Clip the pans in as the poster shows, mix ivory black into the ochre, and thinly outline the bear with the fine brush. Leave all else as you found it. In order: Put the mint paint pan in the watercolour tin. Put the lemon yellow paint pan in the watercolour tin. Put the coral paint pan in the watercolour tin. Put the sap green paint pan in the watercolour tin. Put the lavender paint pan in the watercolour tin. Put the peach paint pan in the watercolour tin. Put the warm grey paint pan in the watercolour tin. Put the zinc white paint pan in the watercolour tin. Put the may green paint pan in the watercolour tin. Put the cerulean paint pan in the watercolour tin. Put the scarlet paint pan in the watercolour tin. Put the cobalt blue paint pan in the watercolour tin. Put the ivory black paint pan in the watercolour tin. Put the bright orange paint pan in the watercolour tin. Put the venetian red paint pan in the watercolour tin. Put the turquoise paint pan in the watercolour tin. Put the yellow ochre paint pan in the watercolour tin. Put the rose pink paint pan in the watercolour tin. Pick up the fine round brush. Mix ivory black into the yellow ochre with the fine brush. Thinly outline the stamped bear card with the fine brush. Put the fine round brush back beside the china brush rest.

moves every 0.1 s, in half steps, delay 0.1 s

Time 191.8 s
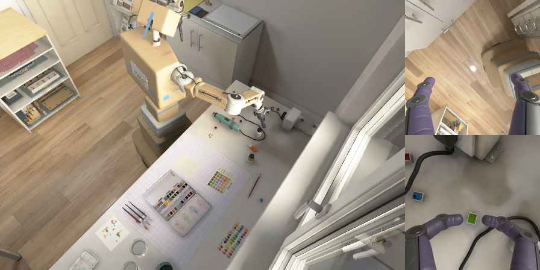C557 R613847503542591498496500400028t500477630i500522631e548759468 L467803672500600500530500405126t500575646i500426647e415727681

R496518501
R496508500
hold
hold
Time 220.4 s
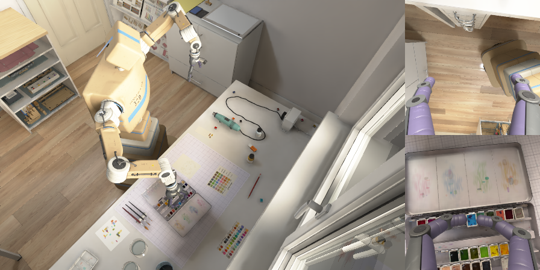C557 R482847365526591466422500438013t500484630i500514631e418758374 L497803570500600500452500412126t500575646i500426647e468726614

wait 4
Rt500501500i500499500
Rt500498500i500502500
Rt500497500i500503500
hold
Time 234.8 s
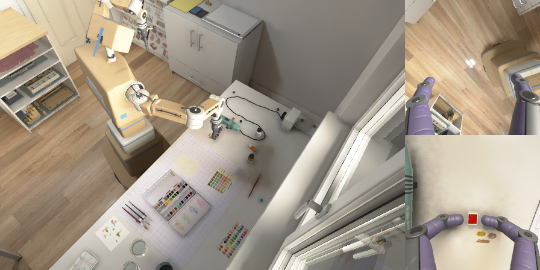C557 R536851479512599493451500413026t500478630i500521630e498760445 L410803637500600500530500405126t500575646i500426647e358726646

hold
Rt500505500i500495500
hold
Rt500505500
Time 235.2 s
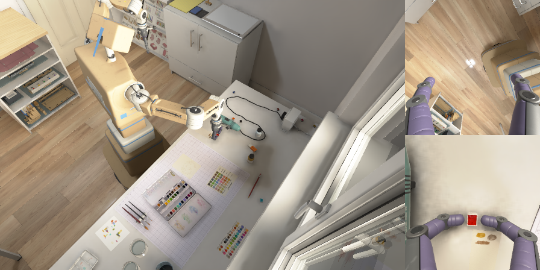C557 R536851479512599493451500413022t500481630i500519630e498760445 L410803637500600500530500405126t500575646i500426647e358726646

Ri500495500
Rt500502500i500495500
Rt500497500i500495500
Rt500499500i500499500
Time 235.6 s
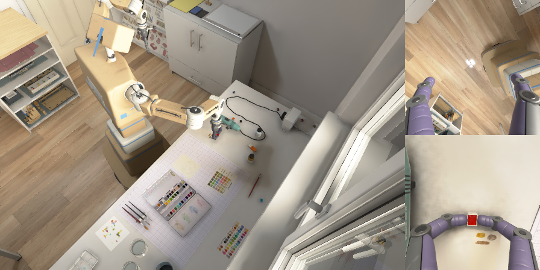C557 R536851479512599493451500413013t500484630i500514631e498760445 L410803637500600500530500405126t500575646i500426647e358726646

Ri500500499
Rt500503499i500499499
Rt500502500
hold
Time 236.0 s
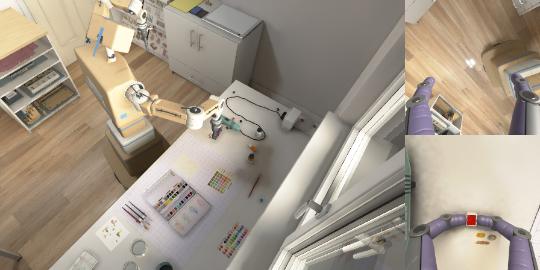C557 R536851479512599493451500413013t500483630i500513630e498760445 L410803637500600500530500405126t500575646i500426647e358726646

hold
R498484501
R498472501
R496458501
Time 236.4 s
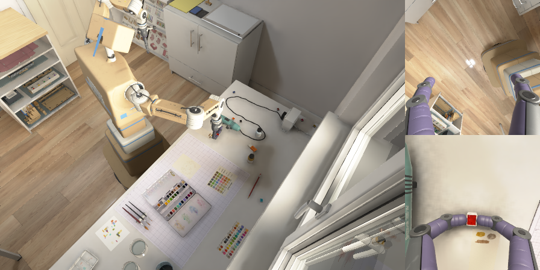C557 R536850479512599493451500413013t500484630i500513630e498759445 L410803637500600500530500405126t500575646i500426647e358726646

R496450501
R498452501e499474503
R497464499e500478506
R497480499
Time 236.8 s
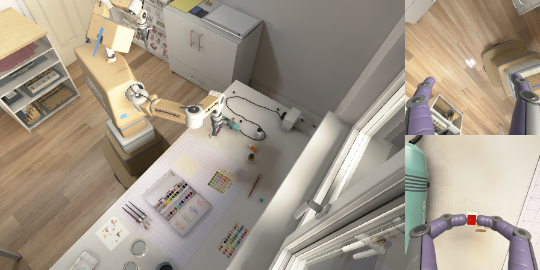C557 R536841479513599493451500413013t500484630i500513630e497756444 L410803637500600500530500405126t500575646i500426647e358726646

hold
hold
R498496501
hold
B495498493
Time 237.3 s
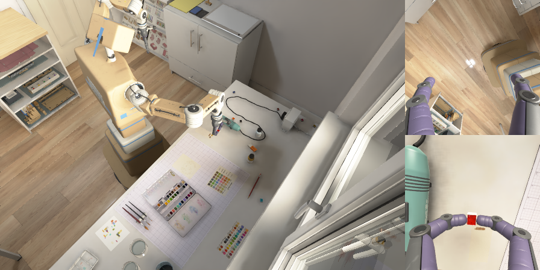C557 R536840479512599493451500413013t500484630i500513630e497754444 L410803637500600500530500405126t500575646i500426647e358726646

B487495480
B477493465
B468490450
B460488438
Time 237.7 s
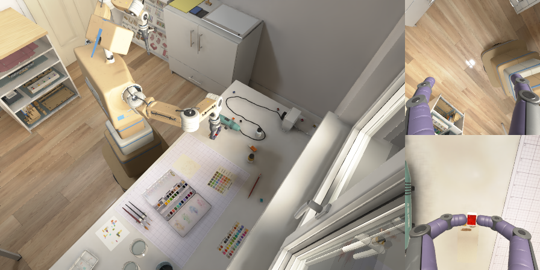C557 R531840468512599492447500415013t500484630i500513630e490754434 L413804632500600500525500403126t500575646i500426647e361726643

B455486430
B452485426
B450485423
B450485423
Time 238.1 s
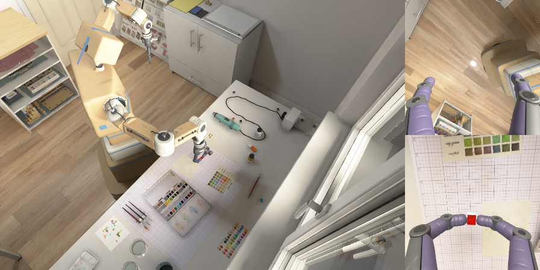C557 R506840425510599490432500427013t500484630i500513630e460754400 L422803608500600500507500400126t500575646i500426647e373726630

B455486429
B460488437
B467490449
B475492462
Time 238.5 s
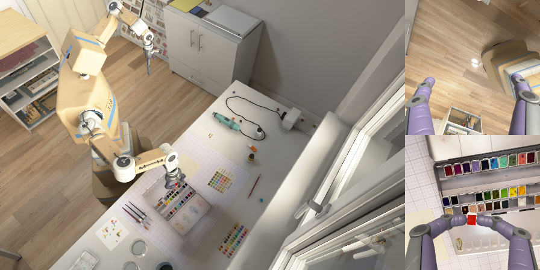C557 R471840386508599489418500442013t500484630i500513630e422754371 L426803582500600500486500401126t500575646i500426647e383726614

B485494477
hold
hold
hold
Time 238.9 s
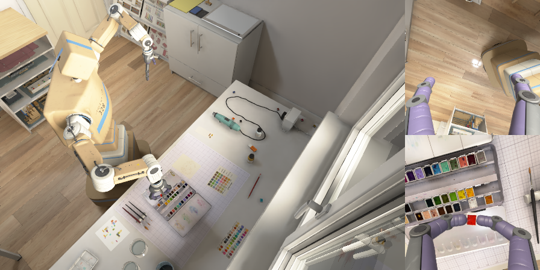C557 R457840374507599488414500449013t500484630i500513630e406754363 L426803573500600500479500402126t500575646i500426647e386727607

hold
hold
hold
hold
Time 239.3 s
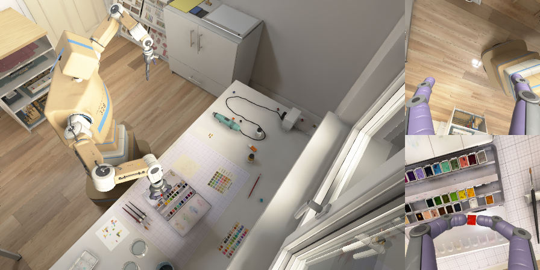C557 R457840374507599488414500449013t500484630i500513630e406754362 L426803573500600500479500402126t500575646i500426647e386726607

R503500486500488500500
R507504469500476500500
R508508456500466500500
R507512454499464498500
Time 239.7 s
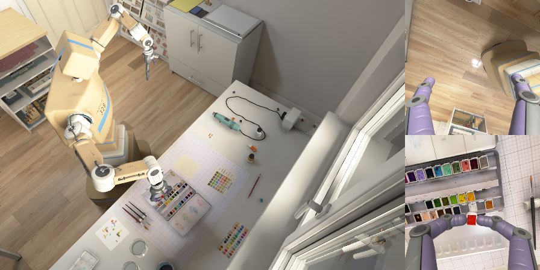C557 R458840371508599489419500442013t500484630i500513630e405755362 L426803573500600500479500402126t500575646i500426647e386726607

R507514465499470498500
R504512477499480498500
R501506491499488498500
hold
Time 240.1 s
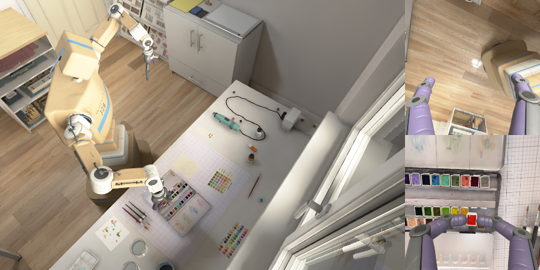C557 R460844363510599491433500426013t500484630i500513630e404756360 L426803573500600500479500402126t500575646i500426647e385726607

R498496501
R498496501
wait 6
R496496501
R494496502
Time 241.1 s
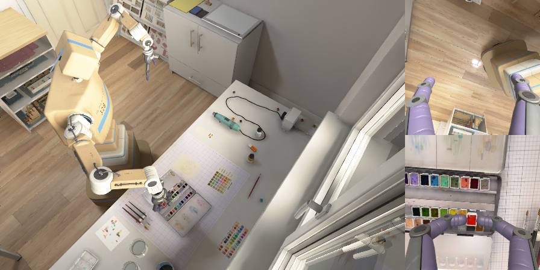C557 R460844363511599491434500425013t500484630i500513630e403757360 L426803573500600500479500402126t500575646i500426647e386726607

hold
hold
hold
R498506501500502500500
R498514501500504500500
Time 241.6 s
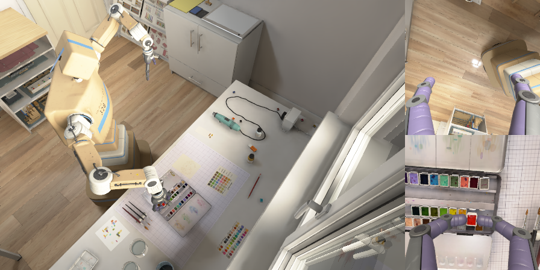C557 R460844363511599491434500425013t500484630i500513630e403757360 L426803573500600500479500402126t500575646i500426647e386726607

R499514503500504500500
R499508503
hold
hold
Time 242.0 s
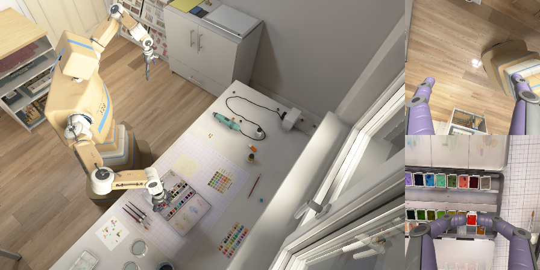C557 R460848363511599491433500426013t500484630i500513630e404758360 L426803573500600500479500402126t500575646i500426647e386726607

R498498501
hold
Rt500501499i500499500
hold
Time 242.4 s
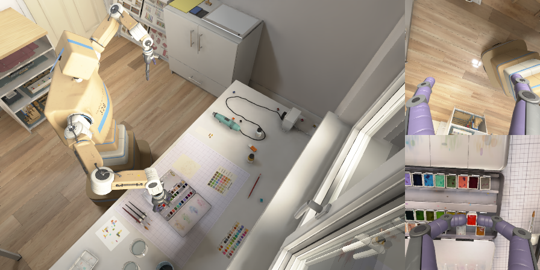C557 R460848363511599491433500426013t500484630i500513630e404758360 L426803573500600500479500402126t500575646i500426647e386726607

Rt500499500i500501500
Rt500497501i500503500
hold
hold
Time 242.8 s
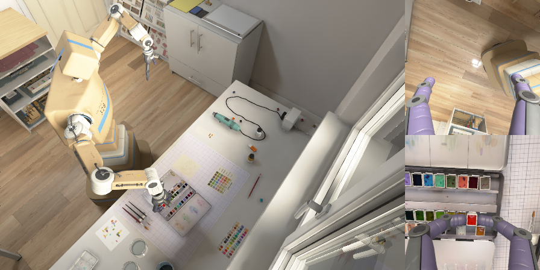C557 R460848363511599491433500426016t500483630i500515631e404758360 L426803573500600500479500402126t500575646i500426647e386726607

Rt500498500
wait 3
R498492501t500501500
R499488503t500503499i500496498
Rt500505498i500494497
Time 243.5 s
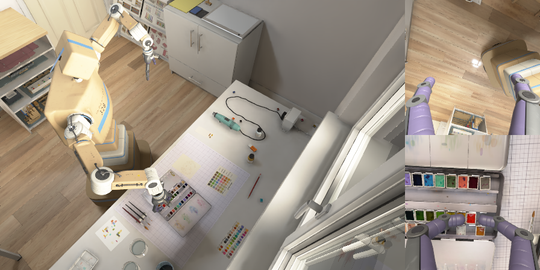C557 R460847363511599491433500426019t500481630i500516631e403758360 L426803573500600500479500402126t500575646i500426647e386726607

R498494505
Rt500504501i500498501
Ri500498502
Ri500498502
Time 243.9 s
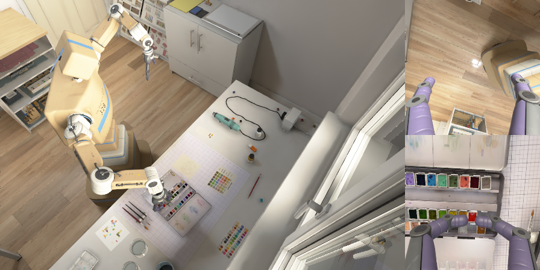C557 R460847363511599491433500426009t500486628i500511628e404757360 L426803573500600500479500402126t500575646i500426647e386726607

Rt500503501i500496501
Rt500504500i500496500
Rt500504500i500495500
Rt500504500i500496500
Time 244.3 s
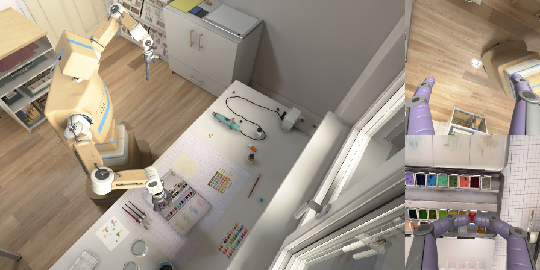C557 R460847363511599491433500426002t500489630i500508631e404757360 L426803573500600500479500402126t500575646i500426647e386726607

R499498503t500504500
R499502503t500499500i500499500
R496504501t500501499i500496498
R496504501t500502498
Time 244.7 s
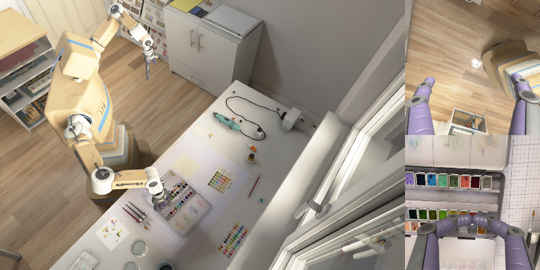C557 R460847364511599491433500426000t500492631i500506631e404758361 L426803573500600500479500402126t500575646i500426647e386726607

R498504501t500503498i500495497
R498502501t500504498i500493497
hold
Ri500494497
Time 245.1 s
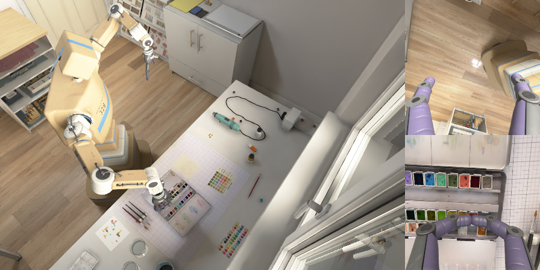C557 R460848364511599491433500426000t500492629i500505630e404758361 L426803573500600500479500402126t500575646i500426647e386726607

hold
R498492501
R498478501
R498460501t500503498i500495497
R496446501t500500499i500500499
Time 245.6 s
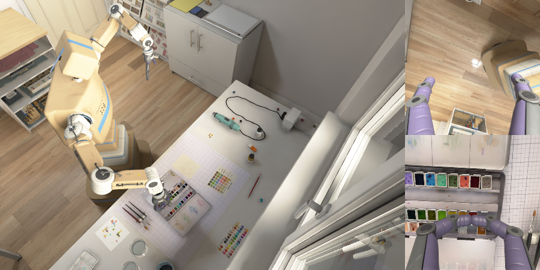C557 R460847363511599491433500426000t500492630i500504630e404758360 L427803573500600500479500402126t500575646i500426647e386726607

R497442503t500494500i500508500
R499442503t500493501i500510501
R498448501t500493501i500510501e505476507
R498456501e506470509
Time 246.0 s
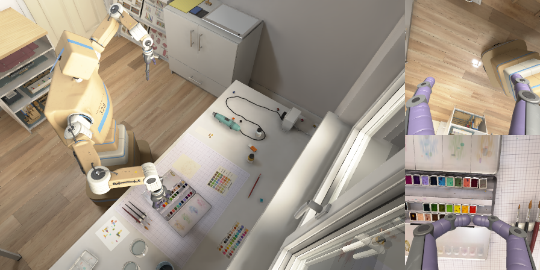C557 R460836364511599491433501426006t500488630i500510630e402754360 L426803573500600500479500402126t500575646i500426647e386726607

R499468503i500503500
R499482503
hold
hold
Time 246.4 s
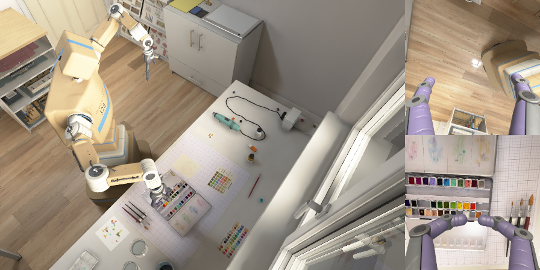C557 R460830364511599491433500426015t500484630i500516631e402750360 L426803573500600500479500402126t500575646i500426647e386726607

hold
B501500502
B503500508
B507501518
B512502528
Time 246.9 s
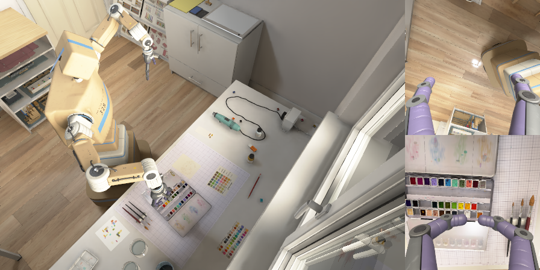C557 R462830364511599491433500425016t500484630i500516631e404750361 L426803574500600500480500402126t500575646i500426647e385726607

B517503538
B521503547
B524504555
B527505563
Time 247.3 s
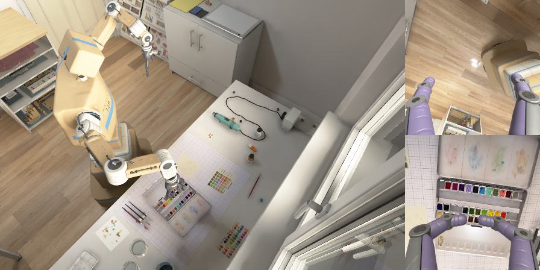C557 R480830379512599492441500419016t500484630i500516631e423750370 L423803584500600500490500401126t500575646i500426647e379726613

B530506569
R496496501500500500500 B533507575
B535507580
B535507582
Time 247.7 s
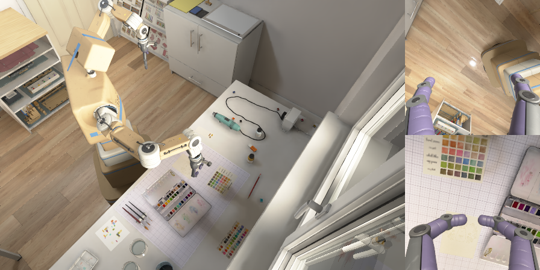C557 R510830412513599494458500409016t500484630i500516631e456750391 L415803602500600500509500400126t500575646i500426647e366726622

B537507586
B537508586
B537508587
B537508585
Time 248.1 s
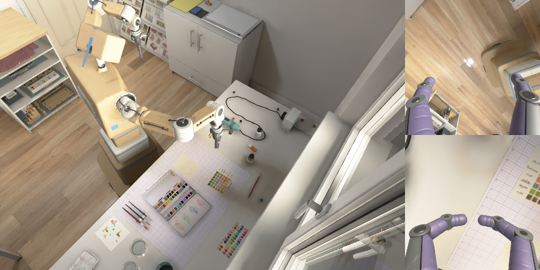C557 R538830459514599498481500402016t500484630i500516631e490750426 L400803620500600500533500405126t500575646i500426647e347726628

B536507582
R497496499 B534507578
B532506574
B529506568
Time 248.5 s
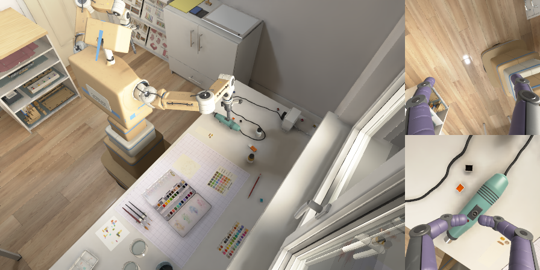C557 R553830510514599501504500400016t500484630i500516631e514750467 L382803635500600500554500416126t500575646i500426647e328726631

B526505560
B523504552
B519503543
B514503534
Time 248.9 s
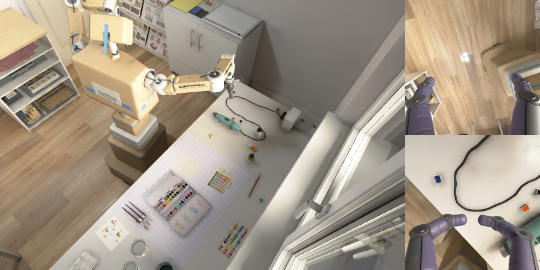C557 R556830551514599503522500402016t500484630i500516631e526750501 L365803644500600500568500427126t500575646i500426647e314726629

B510502524
B506501514
hold
hold
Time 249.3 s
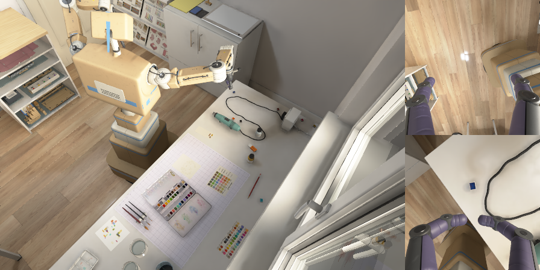C557 R555830568513599504529500404016t500484630i500516631e529750516 L358803646500600500573500432126t500575646i500426647e308726628

hold
hold
hold
R514514503501496497500t500499500i500501500
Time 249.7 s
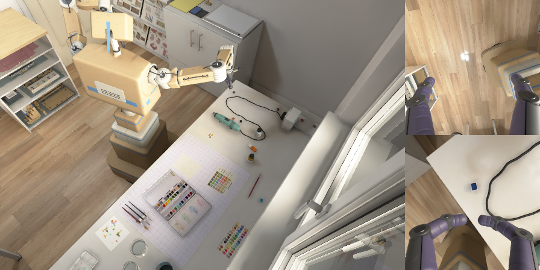C557 R555830568513599504529500404016t500484630i500516631e529750517 L358803646500600500573500432126t500575646i500426647e308726628

R531534507501492493500t500498500i500502500
R545552510503490490500
R550558512504488490500
R540550510504490490500
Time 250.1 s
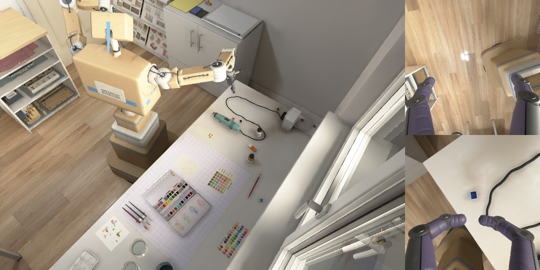C557 R561836569516599505533500406019t500482630i500517631e529752519 L358803646500600500573500432126t500575646i500426647e308726628

R524534506503494492500
R509516501
R502502499
hold
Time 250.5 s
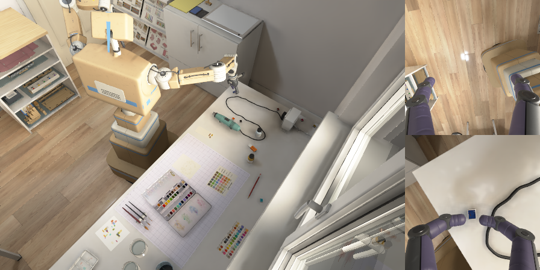C557 R568845571520598508538500407019t500482630i500518631e529756521 L358803646500600500573500432126t500575646i500426647e308726628

hold
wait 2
R496496501
R497496503
hold
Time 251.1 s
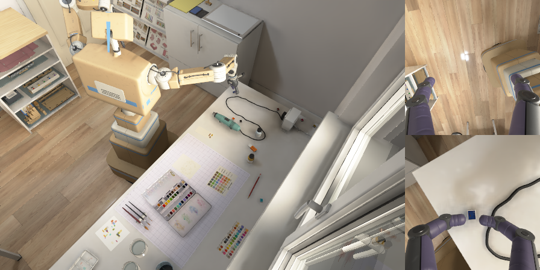C557 R568845571521598508538500407019t500482630i500518631e529756521 L358803646500600500573500432126t500575646i500426647e308726628

hold
hold
R497498497t500502499i500498499
R497502499
R497504499t500505500i500495500
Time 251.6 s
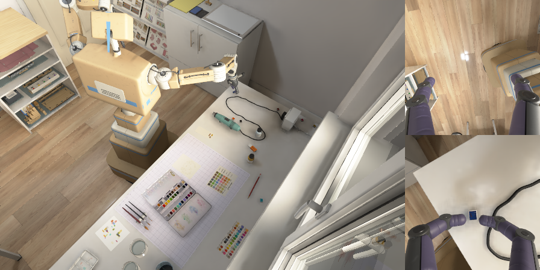C557 R568845572521598508538500407018t500483630i500517631e529756522 L358803646500600500573500432126t500575646i500426647e308726628

R498502501
R497502499i500495500
R497504499t500503500i500495500
R497510499t500503500i500495500
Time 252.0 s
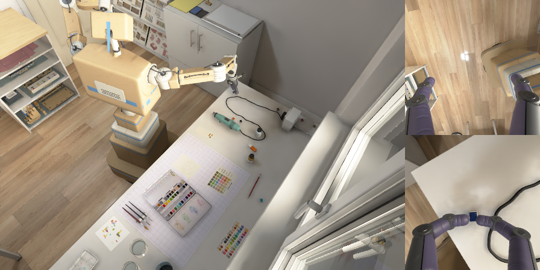C557 R568847572521598508538500407009t500487630i500512631e529757522 L358803646500600500573500432126t500575646i500426647e308726628

R500512500t500504500i500495500
R503508507t500504500i500495500
R507500517t500504500i500495500
R510500524t500503500
